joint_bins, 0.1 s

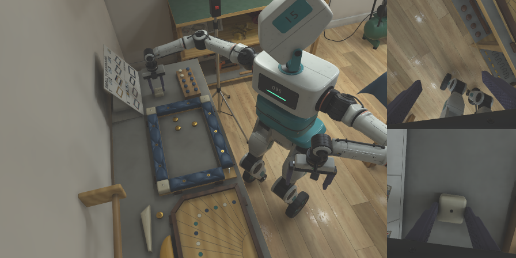R joints 56 88 -65 57 -85 81 88, 323 -722 38, 0 0 -100, -87 49 0, 56. L joints 118 76 -102 129 105 -97 90, 327 309 177, 0 0 -100, 60 -80 0, 128. Torso joints 348. Base. Camera 963 508 1242, -37 -53 -76, -74 66 -10

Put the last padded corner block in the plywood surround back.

134 131 133 131 123 138 130 92 128 129 128 128 128 128 128 255 128 128 128 128
